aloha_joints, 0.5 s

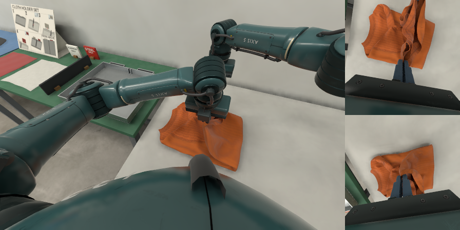R joints 96 6 -109 50 -75 83 -127, 586 -70 1002, -2 -7 -100, -19 -98 7, 4. L joints 67 11 -71 107 -125 101 75, 415 -44 1009, 27 -13 -95, -18 -98 8, 3. Torso joints 455. Base. Head 10 50. Camera 105 14 1379, 63 11 -77, 17 -98 0
[1.165, 0.187, -1.241, 1.863, -2.175, 1.760, 1.312, 0.03, 1.679, 0.100, -1.910, 0.880, -1.309, 1.455, -2.213, 0.03, 0.455, 0.000, 0.000, 0.000, 0.176, 0.873]

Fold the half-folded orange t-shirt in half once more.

[1.165, 0.188, -1.240, 1.865, -2.174, 1.760, 1.312, 0.00, 1.678, 0.098, -1.910, 0.878, -1.309, 1.456, -2.213, 0.03, 0.455, 0.001, 0.006, 0.000, 0.176, 0.872]
